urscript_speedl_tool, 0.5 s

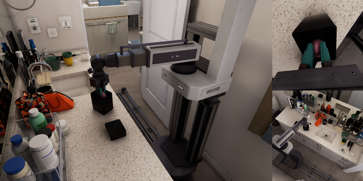R -202 568 835, 0 100 0, 61 0 79, 16. Base. Camera 698, 0 56 83, 100 0 0

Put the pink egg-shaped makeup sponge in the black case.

speedl(in_tool([0.000, 0.000, 0.097, 0.00, 0.00, 0.00]), a=5)
rq_move(218)
set_base([0.000, 0.000, 0.000])
